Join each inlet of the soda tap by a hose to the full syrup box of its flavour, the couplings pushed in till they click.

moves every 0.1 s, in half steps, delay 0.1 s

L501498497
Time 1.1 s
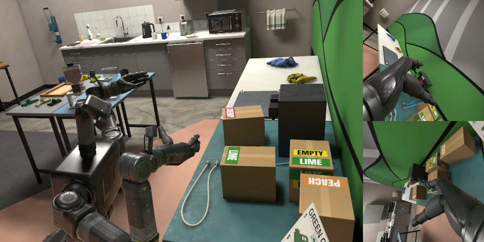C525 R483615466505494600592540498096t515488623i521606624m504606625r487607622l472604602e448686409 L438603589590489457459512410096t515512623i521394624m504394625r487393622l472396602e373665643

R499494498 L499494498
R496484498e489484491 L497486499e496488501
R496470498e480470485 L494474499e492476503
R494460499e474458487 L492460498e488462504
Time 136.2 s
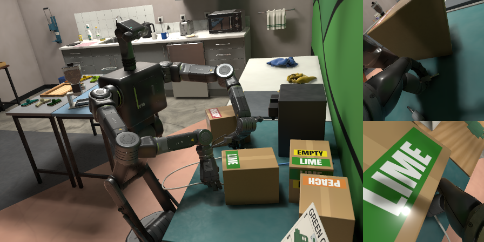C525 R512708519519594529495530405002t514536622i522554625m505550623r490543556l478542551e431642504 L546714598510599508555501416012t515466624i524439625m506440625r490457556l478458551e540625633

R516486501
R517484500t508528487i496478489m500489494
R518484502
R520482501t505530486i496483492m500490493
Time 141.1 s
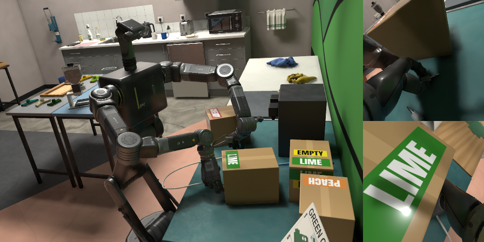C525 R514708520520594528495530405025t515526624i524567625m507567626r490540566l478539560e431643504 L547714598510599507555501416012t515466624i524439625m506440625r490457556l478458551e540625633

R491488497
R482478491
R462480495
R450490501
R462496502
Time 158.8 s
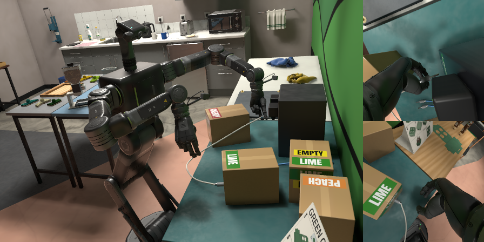C525 R494655509520594528496530405032t515523624i524571625m507570625r490540566l479539559e413620493 L585685621507563423500423437012t515467624i523440625m506440625r490457556l478458551e534614700

L506574505480508485500
L505562507485508486500
L503548505488506489500
L501534502492504491500
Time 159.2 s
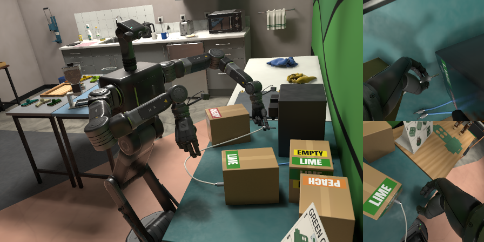C525 R494655509520594528496530405032t515523624i524571625m507570625r490540566l479539559e413620493 L588700623508551414489415449012t515467624i523440625m506440625r490457556l478458551e533620703

L498516501
L497502499499500498500
hold
hold
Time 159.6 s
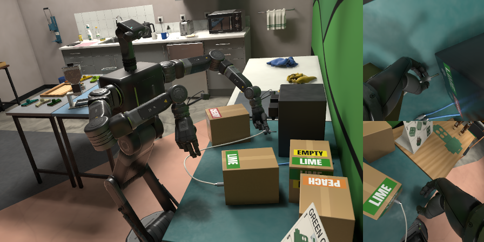C525 R494655509520594528496530405032t515523624i524571625m507570625r490540566l479539559e413620493 L588705623508547412485413452012t515467624i523439625m506440624r490457556l478458551e533622703

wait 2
L501498497499502498500
L504498495
L505498494499504498500
L508496494499504498500
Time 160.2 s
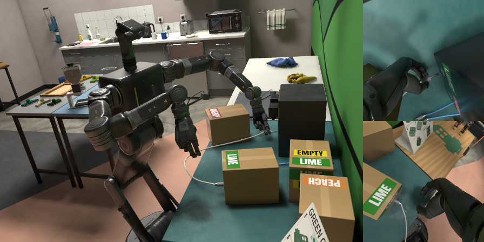C525 R494655509520594528496530405032t515523624i524571625m507570625r490540566l479539559e413620493 L589705622508546412484413453012t515467624i523439625m506440624r490457556l478458551e533623702

L509496496
L509496496499502498500t503478491m500509496
L508498497
L508498497
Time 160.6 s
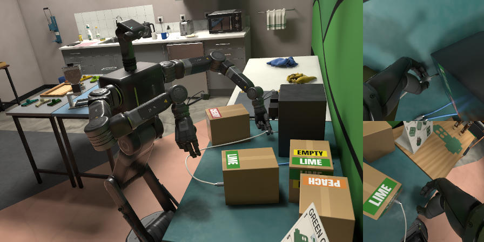C525 R494655509520594528496530405032t515523624i524571625m507570625r490540566l479539559e413620493 L592705621506546411482413454012t515467624i523439625m506440624r490457556l478458551e534623700

L509496496
L509496496
L507496495
L502496499
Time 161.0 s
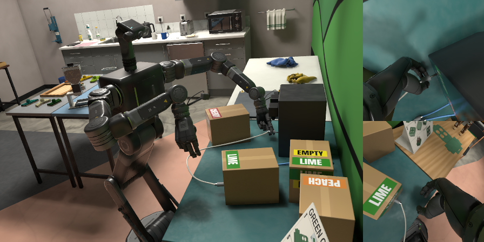C525 R494655509520594528496530405032t515523624i524571625m507570625r490540566l479539559e413620493 L593705621506546411482413454012t516466624i523439625m506440624r490457556l478458551e535624699

hold
hold
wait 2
L500496500t502472488i498515494m499512495
L506496498502500499500t503467484i497518493m499515493
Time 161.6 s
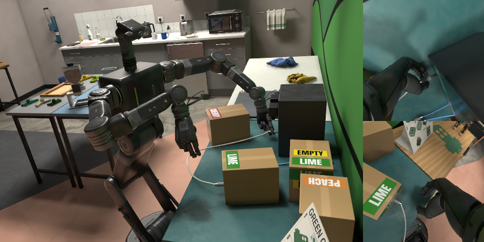C525 R494655509520594528496530405032t515523624i524571625m507570625r490540566l479539559e413620493 L594705620506546411482413454012t516466624i523439625m506440624r490457556l478458551e535624698

L512494496t503466484
L515494494t504465483i497519492
L512494496499498498500
L511492495
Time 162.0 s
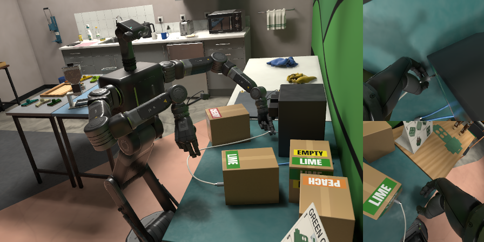C525 R494655509520594528496530405032t515523624i524571625m507570625r490540566l479539559e413620493 L595706620506547412482414453011t514466624i522439625m505440624r490457556l478458551e536624697

Lm501516492
hold
hold
hold
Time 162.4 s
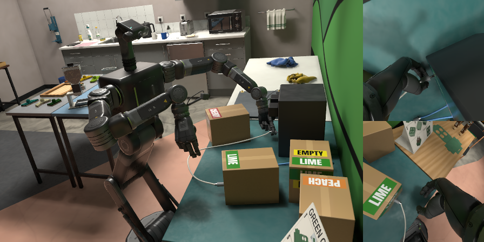C525 R494655509520594528496530405032t515523624i524571625m507570625r490540566l479539559e413620493 L596706620506547412483413453011t514466624i522439625m507440624r490457556l478458551e536624696

hold
L507492495
L508494494
L510494493
hold
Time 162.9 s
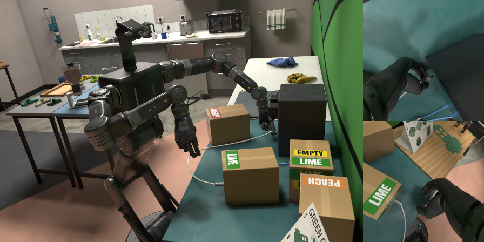C525 R494655509520594528496530405032t515523624i524571625m507570625r490540566l479539559e413620493 L596706620507547412483413453011t514466624i522440624m508440624r490457556l478458551e536624696

hold
L508494494
hold
Lt507465483i499518493
hold
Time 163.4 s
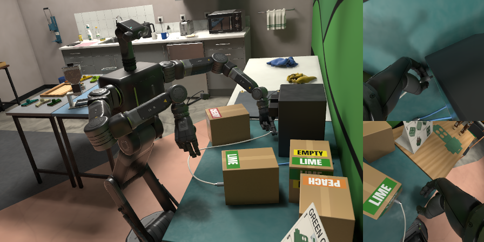C525 R494655509520594528496530405032t515523624i524571625m507570625r490540566l479539559e413620493 L597706619507547412483413453011t514466624i522440624m508440624r490457556l478458551e537625695

hold
L508492494
L513490491
L516488489
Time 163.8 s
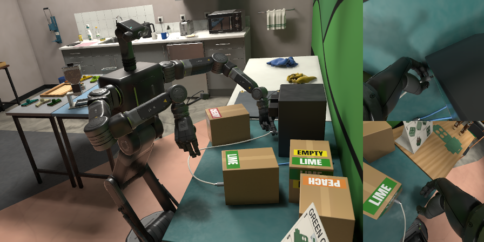C525 R494655509520594528496530405032t515523624i524571625m507570625r490540566l479539559e413620493 L597706619506547412483413453011t515466624i525440624m508441624r490457556l478458551e537625695

L518488487
L515488487
L514488488
L514488488
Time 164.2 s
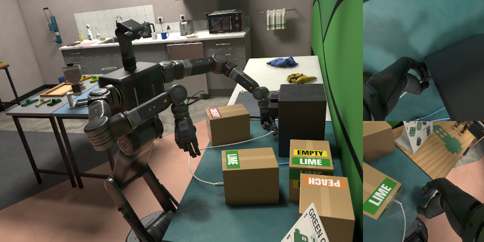C525 R494655509520594528496530405032t515523624i524571625m507570625r490540566l479539559e413620493 L598706619506547412483414452011t515466624i525440625m508440624r490457556l478458551e537625694

L514488488
L514488488t507465482i496517493m497517491
L515488487
L516488489
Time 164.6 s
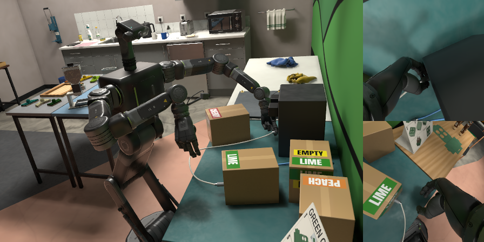C525 R494655509520594528496530405032t515523624i524571625m507570625r490540566l479539559e413620493 L599706618506547412484414452011t515466624i525440624m508440624r490457556l478458551e538625693

Lt505464482i496517494m497516492
hold
hold
hold
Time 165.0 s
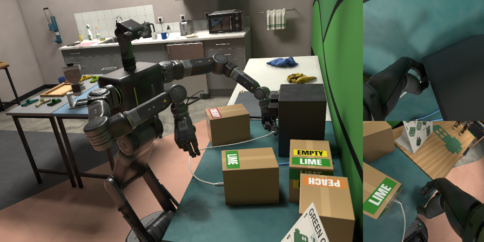C525 R494655509520594528496530405032t515523624i524571625m507570625r490540566l479539559e413620493 L599706618506547412483414452011t514466624i523439625m508440625r490457556l478458551e538626692

hold
L502496496499500498500
L503492493498500497500
L501492494
L498492494
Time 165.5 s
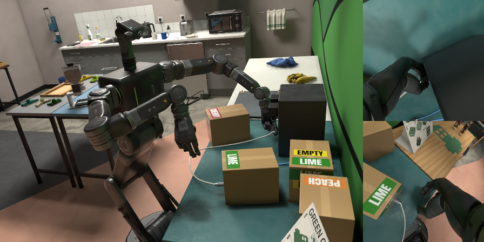C525 R494655509520594528496530405032t515523624i524571625m507570625r490540566l479539559e413620493 L599706618506547412483414452011t514466624i522439625m508440625r490457556l478458551e538625693

hold
L499492496
hold
hold
L495494496
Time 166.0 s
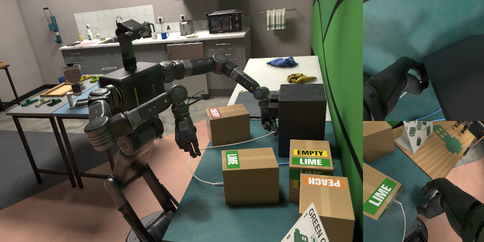C525 R494655509520594528496530405032t515523624i524571625m507570625r490540566l479539559e413620493 L599706618507547412483414453011t514466624i523439625m508440625r490457556l478458551e537625694

L491494497
hold
L492494498t504466483
R494498499
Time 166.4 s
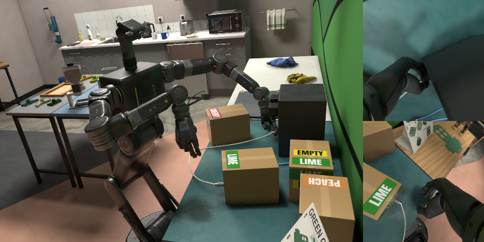C525 R495655509520594528496530405032t515523624i524571625m507570625r490540566l479539559e413620493 L599706618507546412482414453011t515465624i523439625m509440625r490457556l478458551e537625694

hold
L496496501500500500500
hold
hold
hold
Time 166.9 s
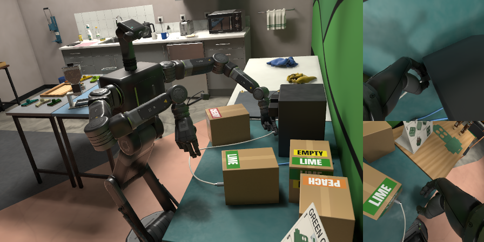C525 R494655509520594528496530405032t515523624i524571625m507570625r490540566l479539559e413620493 L599706618508547412483414453011t515465624i523439625m509440625r490457556l478458551e537625694

L497496499500500500500
hold
hold
Lt503466483i498519492
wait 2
L497496499
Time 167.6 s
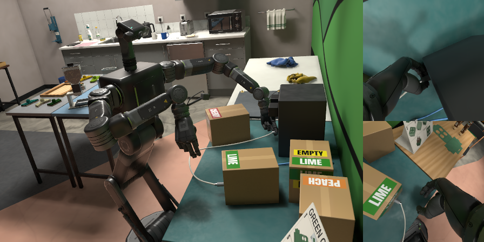C525 R494655509520594528496530405032t515523624i524571625m507570625r490540566l479539559e413620493 L599706619508547412483414453011t515466624i524439625m509440625r490457556l478458551e537625694

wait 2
Lt501480493i498510497m498510496
Lt500498500i500501500m500501500
Lt500501500i500499500m500499500
Lt500501500i500498500m500498500
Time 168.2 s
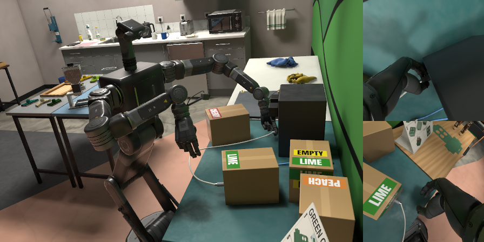C525 R494655509520594528496530405032t515523624i524571625m507570625r490540566l479539559e413620493 L599706619508547412483414453013t515467624i524439625m508440625r490457556l478458551e537625694

Lt500501499m500498499
Lt500502499i500498499m500498499
Lt500508500i500492500m500493500r500501502l500501501
Lt500510500i500488500m499491500r500502506l501502505
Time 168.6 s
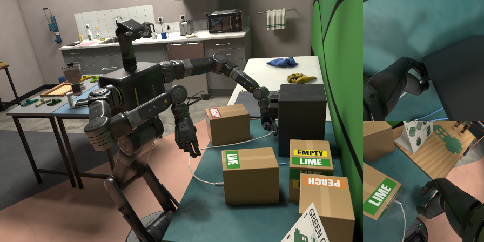C525 R494655509520594528496530405032t515523624i524571625m507570625r490540566l479539559e413620493 L599706618508547412483414453017t515469624i525436625m509436625r490457556l478458551e537625694

Li499488500m498493500r500501504l500501503
Lt500504500i499491500m498497500r500503504l501502505
Li499498500r500502504l500500503
Li500504500
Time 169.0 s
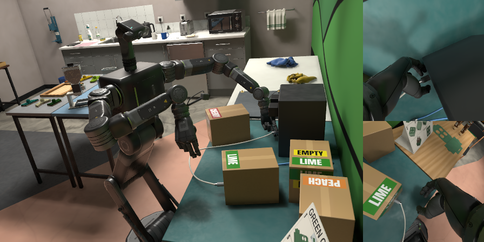C525 R494655509520594528496530405032t515523624i524571625m507570625r490540566l479539559e413620493 L599706618508546412483414453038t515478624i524422625m507428625r490460561l478460556e537625694

L494492509i500506500l500500502
L490480528r500500502
L487472548499494506500r500499502
L485472559497486514500l501500501
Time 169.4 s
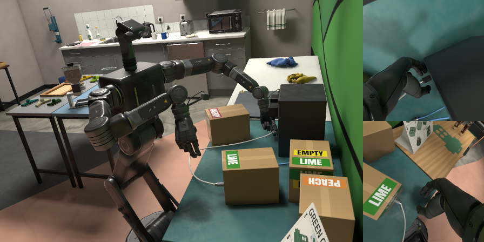C525 R494655509520594528496530405032t515523624i524571625m507570625r490540566l479539559e413620493 L598704621508547412483414453036t515478624i523428625m507428625r490461564l478460558e536624697

L485476559498478521500
L483478553498474526500l501501501
L484478540497472527500
L486478529495470525500
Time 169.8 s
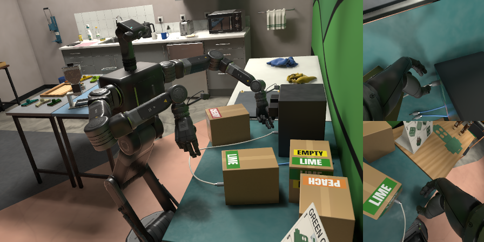C525 R494655509520594528496530405032t515523624i524571625m507570625r490540566l479539559e413620493 L596700633514547413502412453035t515479624i523428625m507428625r490460566l479461559e531622705

L488478518496470522500
L489474512496470522500
L490472510496468522500
L488474508496468522500
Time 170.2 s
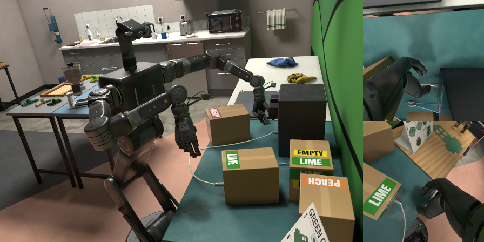C525 R494655509520594528496530405032t515523624i524571625m507570625r490540566l479539559e413620493 L594695638525548416527413459035t515478624i523428625m507428625r490460566l479461560e529621709

L488474508496468522500
L488474508496468522500
L488474508496470522500
L490474507495470521500
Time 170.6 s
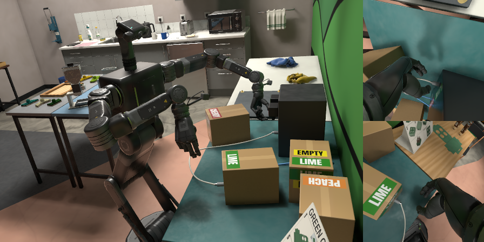C525 R494655509520594528496530405032t515523624i524571625m507570625r490540566l479539559e413620493 L593690640536551422550419470035t515478624i523428625m507428625r490460566l479461560e527620711

L490472507495468521500
L488474508496468522500
L488472508496468522500
L490472507498470521500
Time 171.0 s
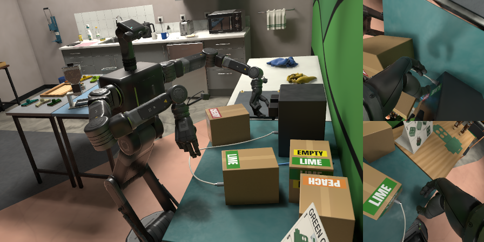C525 R494655509520594528496530405032t515523624i524571625m507570625r490540566l479539559e413620493 L591686642545555430567427486035t515478624i523428625m507428625r490460566l479461560e525619714

L492472506499470523500
L490474507499470523500
L490474507499470523500
L492472506500470524500
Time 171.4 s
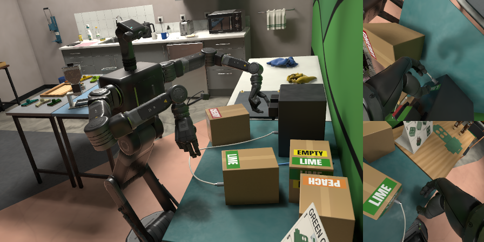C525 R494655509520594528496530405032t515523624i524571625m507570625r490540566l479539559e413620493 L590681644550562440580440504035t515478624i523428625m507428625r490460566l479461560e524618715

L492472506501470526500
L492472506501472526500
L492472506501470526500
L493472507500470524500
